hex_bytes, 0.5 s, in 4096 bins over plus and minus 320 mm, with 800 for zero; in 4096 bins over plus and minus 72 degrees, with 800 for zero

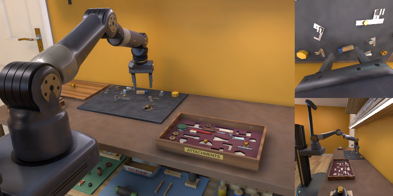R -47 457 1285, 2 99 14, -99 0 15, 67. Base. Camera 515, -2 38 92, 100 6 0

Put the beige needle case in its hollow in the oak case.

7CF83181180C80082263A800800800
